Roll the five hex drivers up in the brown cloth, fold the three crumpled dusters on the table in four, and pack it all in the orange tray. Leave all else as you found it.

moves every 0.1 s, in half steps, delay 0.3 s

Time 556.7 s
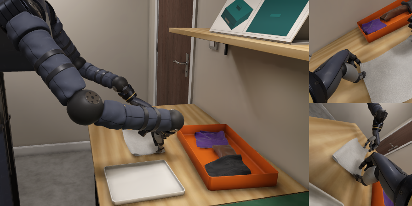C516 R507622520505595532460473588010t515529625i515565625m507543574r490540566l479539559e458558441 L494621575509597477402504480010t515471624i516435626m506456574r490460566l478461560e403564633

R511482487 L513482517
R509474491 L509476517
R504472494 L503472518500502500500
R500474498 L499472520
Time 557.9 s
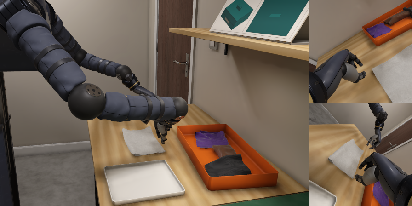C516 R509611517505596526463477590010t515529625i515565625m507543574r490540566l479539559e460553435 L495609587507597476401504487010t515471624i516435626m506456574r490460566l478461560e402553644

R490482505494502502500 L490478525500508502500
R491480507494502500500 L488480523500508500500
R491480507496502500500 L488480523500508500500
R490484505496502502500 L490480523500508500500
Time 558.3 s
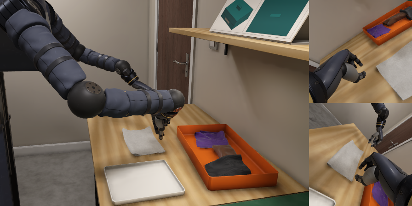C516 R507607518504598522465481592010t515529625i515565625m507543574r490540566l479539559e461551434 L492605593505597476400504493010t515471624i516435626m506456574r490460566l478461560e399547649

R492486505496502502500 L493482520500506500500
R494488504496502502500 L493488514500504500500
R498492502 L495492510500504500500
R498496502498500500500 L497494508
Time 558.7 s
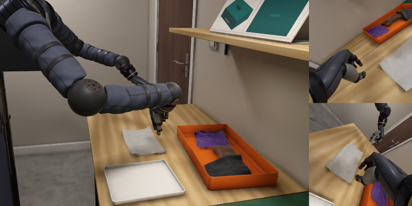C516 R505603519504598518466484593010t515529625i515565625m507543574r490540566l479539559e461549433 L490601598504597476400504499010t515471624i516435626m506456574r490460566l478461560e397542653

hold
hold
hold
R498500504t500491500i500508500
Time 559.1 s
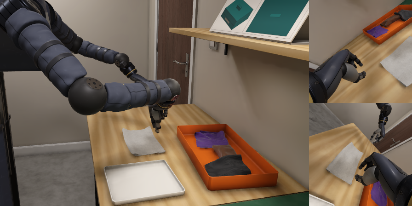C516 R504602520504599516467486593010t515529625i515565625m507543574r490540566l479539559e462549433 L489599600503597476400504501010t515471624i516435626m506456574r490460566l478461560e396540654

R495504512498502502500t500489500i500511500
R488508521496502502500
R486512531494502502500
R483514539492502501500
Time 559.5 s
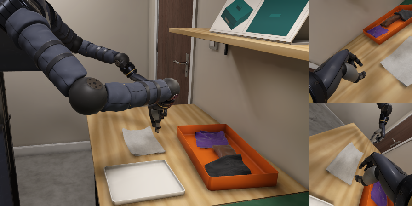C516 R504602521504599515467487594020t515522625i515571625m507543574r490540566l479539559e462549433 L489599599503597476400504501010t515471624i516435626m506456574r490460566l478461560e396540654

R481516543492504501500
R479518543492504501500
R479518541492504503500e514504529
R479518541492502503500
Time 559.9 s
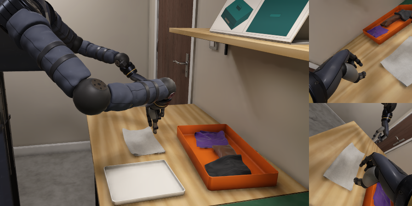C516 R500605528503599510469491595026t515518625i515576625m507543574r490540566l479539559e464551438 L489599600503597476400504501010t515471624i516435626m506456574r490460566l478461560e396540654

R481520539492502501500
R480524535494502502500
R478526533494502500500
R476530530494500500500
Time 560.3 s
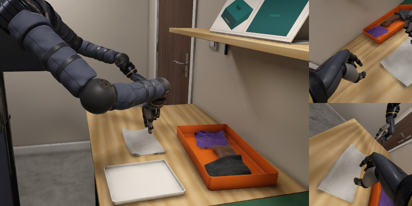C516 R496609537501600504471497596026t515518625i515576625m507543574r490540566l479539559e466552445 L489599600503597476400504501010t515471624i516435626m506456574r490460566l478461560e396540654

R480530529496500500500
R487534519498502500500
R493534510
R498526502500500500500
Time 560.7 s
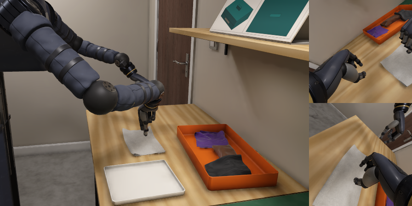C516 R491615543501600500472501596026t515518625i515576625m507543574r490540566l479539559e466555451 L489599600503597476400504501010t515471624i516435626m506456574r490460566l478461560e396540654

R500516500
R500508500
hold
hold
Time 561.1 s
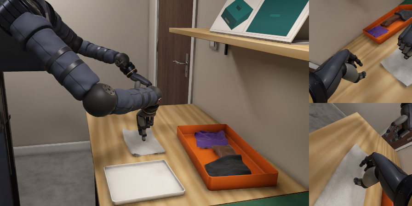C516 R490621544501600499473501596026t515518625i515576625m507543574r490540566l479539559e465557454 L489599600503597476400504501010t515471624i516435626m506456574r490460566l478461560e396540654

hold
R500502500
R500504500
R498508500
R498508500
R498510500
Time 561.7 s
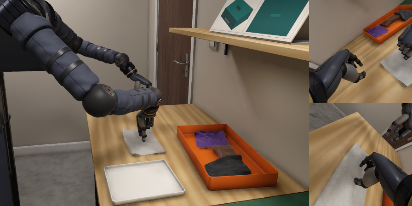C516 R490622545501600499473501596026t515518625i515576625m507543574r490540566l479539559e465558454 L489599600503597476400504501010t515471624i516435626m506456574r490460566l478461560e396540654

R500508500
R500508500
R500506500
hold
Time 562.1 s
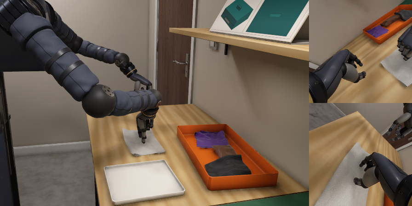C516 R490624545501600499473501596026t515518625i515576625m507543574r490540566l479539559e464558454 L489599600503597476400504501010t515471624i516435626m506456574r490460566l478461560e396540654

hold
R500504498
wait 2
Rt500507500i500493501
Ri500489500
Ri500489500
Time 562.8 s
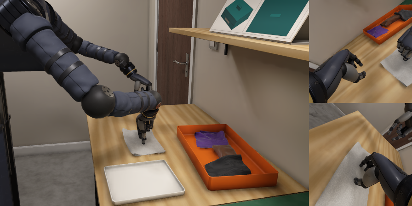C516 R490624545501600499473501596026t515518625i515575625m507543574r490540566l479539559e464559455 L489599600503597476400504501010t515471624i516435626m506456574r490460566l478461560e396540654

Rt500505500
Rt500505500
Rt500505500
Rt501506498i501493498
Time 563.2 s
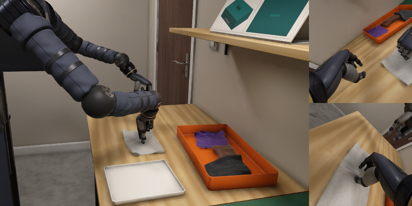C516 R490624545501600500473501596015t515524625i515566626m507543574r490540566l479539559e464559455 L489599600503597476400504501010t515471624i516435626m506456574r490460566l478461560e396540654

Rt502516495i503483495m500500497r500500498l500500498
Rt502521493i504478492r500500497 L500500500
Rt501515496i502486495m500500497l501500497
Rt500507498i501494498m500500497r500500497
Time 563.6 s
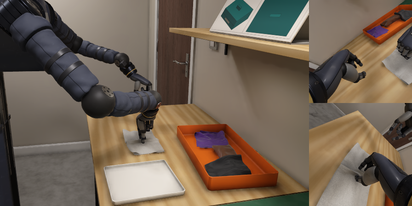C516 R490625544501600499473501596003t516532623i516558624m507543574r490540566l479540559e464559455 L489599600503597476400504501010t515471624i516435626m506456574r490460566l478461560e396540654

Rt500503499i500497499m500500497r500500497l501501498
Rt500501500i500498500m500500497l500500498
Rt500499501i500500501m500500497r500500497l500500498
Rt500498501i500501501m500500497r500501498l500500498
